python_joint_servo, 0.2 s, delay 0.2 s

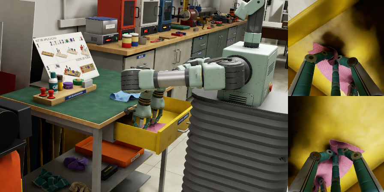R joints 69 24 -90 102 -149 101 48, 481 -77 696, 13 -1 -99, -99 0 -13, 3, tips 0 -9 147, 9 6 147, -8 3 147. L joints 81 22 -107 101 -135 84 60, 482 71 695, 13 0 -99, 99 -1 13, 4, tips 0 0 145, 13 -8 142, -13 -9 147. Torso joints 262. Base. Camera -232 1458 1382, 43 -85 -31, -88 -47 6
right.servo_j([1.211, 0.425, -1.576, 1.778, -2.606, 1.771, 0.836])
right.gripper.move(0.003)
right.move_thumb(0.000, -0.009, 0.147)
right.move_index(0.009, 0.006, 0.147)
right.move_middle(-0.008, 0.003, 0.147)
left.servo_j([1.419, 0.383, -1.872, 1.769, -2.357, 1.472, 1.056])
left.gripper.move(0.004)
left.move_thumb(0.000, 0.000, 0.145)
left.move_index(0.013, -0.008, 0.142)
left.move_middle(-0.013, -0.009, 0.147)
torso.move(0.262)
base.move(0.000, 0.000, 0.000)

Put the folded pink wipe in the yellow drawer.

right.servo_j([1.207, 0.423, -1.576, 1.765, -2.610, 1.762, 0.833])
right.gripper.move(0.015)
right.move_thumb(0.000, 0.011, 0.134)
right.move_index(-0.014, -0.009, 0.129)
right.move_middle(0.017, -0.009, 0.128)
left.servo_j([1.414, 0.381, -1.873, 1.761, -2.367, 1.465, 1.057])
left.gripper.move(0.006)
left.move_thumb(0.000, -0.016, 0.134)
left.move_index(0.002, -0.001, 0.135)
left.move_middle(0.012, 0.007, 0.130)
